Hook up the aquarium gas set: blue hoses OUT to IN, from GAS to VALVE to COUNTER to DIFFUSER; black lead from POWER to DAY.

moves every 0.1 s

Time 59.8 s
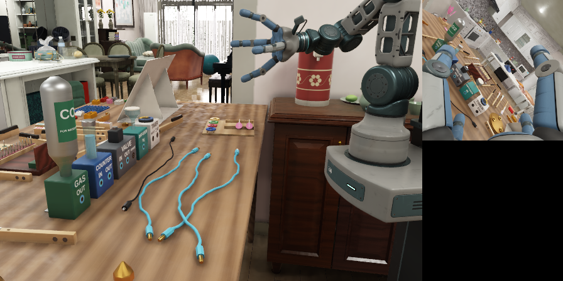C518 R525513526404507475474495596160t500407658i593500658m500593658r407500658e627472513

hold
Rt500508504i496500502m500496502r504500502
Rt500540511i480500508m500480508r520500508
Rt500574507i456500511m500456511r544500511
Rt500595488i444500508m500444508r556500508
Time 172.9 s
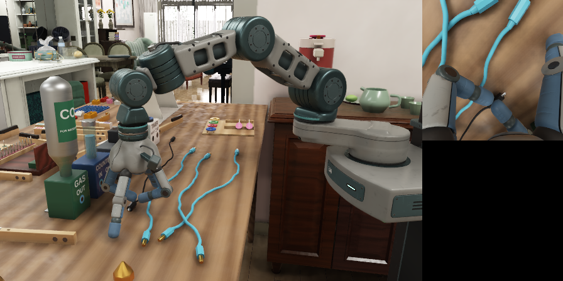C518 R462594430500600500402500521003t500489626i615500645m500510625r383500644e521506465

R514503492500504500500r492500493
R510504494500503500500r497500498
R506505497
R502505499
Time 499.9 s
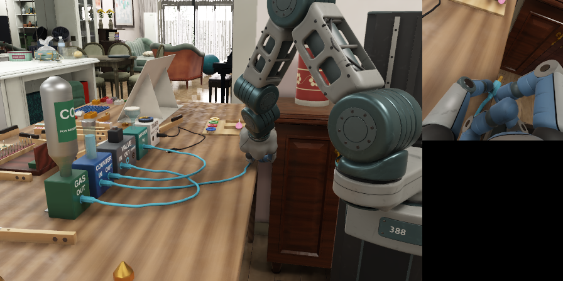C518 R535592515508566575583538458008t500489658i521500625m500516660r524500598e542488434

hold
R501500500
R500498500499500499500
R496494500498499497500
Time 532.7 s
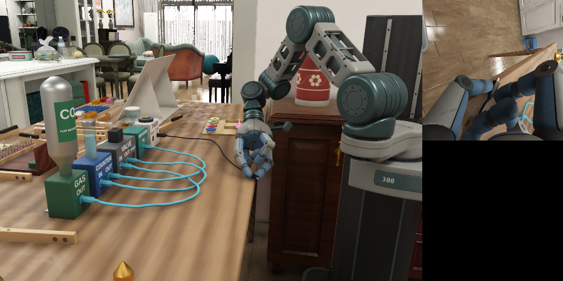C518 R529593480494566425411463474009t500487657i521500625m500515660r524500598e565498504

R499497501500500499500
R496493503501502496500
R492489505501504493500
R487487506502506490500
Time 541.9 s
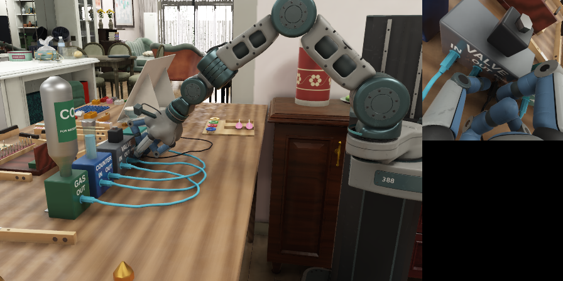C518 R451586498437574523534500594021t500482657i521500625m500522658r524500598e547493468

R503500500500497501500
R507501500500493503500
R509502500501490505500
R510502500501490505500
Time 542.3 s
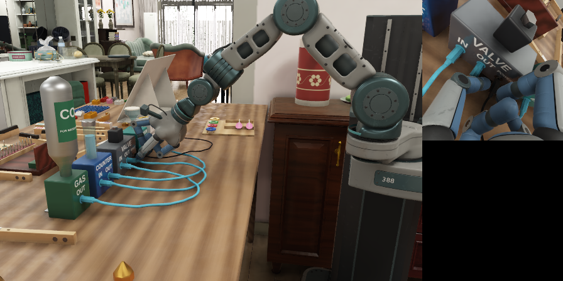C518 R453586498432572518525500597021t500482657i521500625m500522658r524500598e549492470

R509502500501491504500
R507501500500494503500
R504501501500497501500
hold
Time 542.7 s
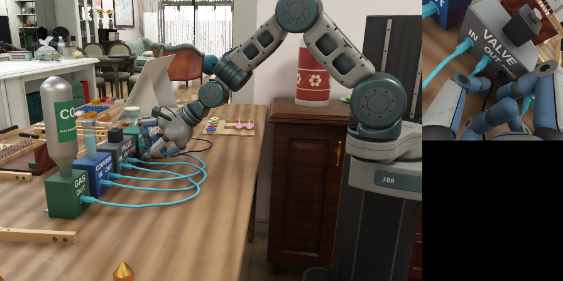C518 R456586498428568512516500599021t500482657i521500625m500522658r524500598e551491473

hold
hold
Rt500509500m500494500
hold
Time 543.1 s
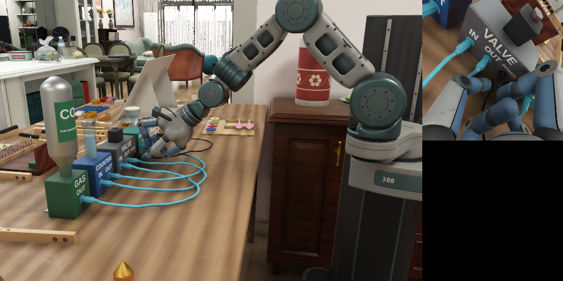C518 R456587498428569512516500599013t500487658i521500625m500519658r524500598e551491474

Rm500494500
Rt500502500m500494500
Rm500493499
Rm500494499
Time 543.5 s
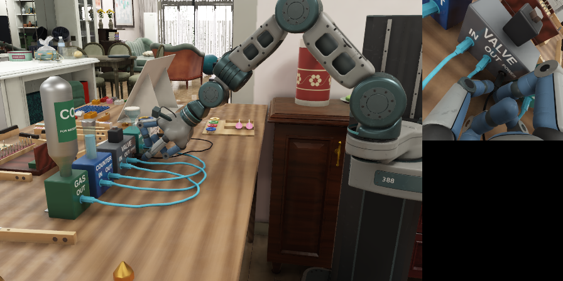C518 R456587498428569512516500599004t500490658i521500625m500513658r524500598e551491474

Rm500493498
Rt500502499m500492498
Rt500503498m500491497
Rt500505498m500490496
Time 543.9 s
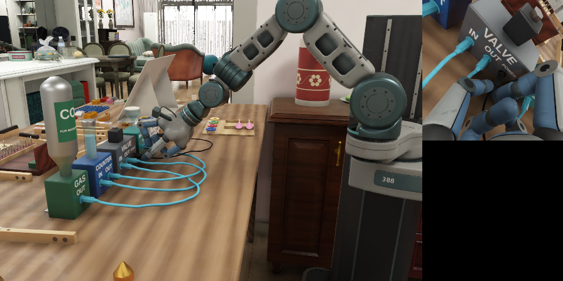C518 R456587498428569512516500599003t500489658i521500625m500511659r524500598e551491474

Rt500506497m500490494
Rt500508496m500491495
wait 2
R499499500
R497499500
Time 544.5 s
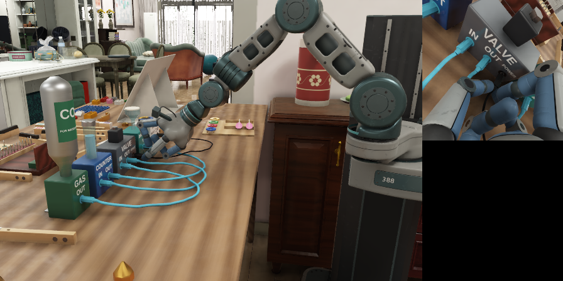C518 R456586498428569512516500599002t500490658i521500625m500511659r524500598e551491474

R495499500
R493499500
R491499501
R491498501
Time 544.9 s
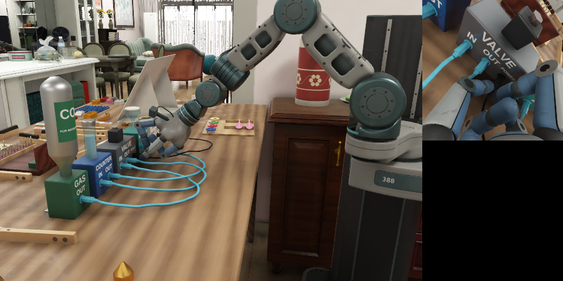C518 R454587498429569512516500599002t500490658i521500625m500511659r524500598e550492474

R492498501t500501500m500498498
Rm500497497
Rt500503500m500495497
Rt500504499m500493496
Rt500505498m500490496
Rt500505497
hold
R495499501
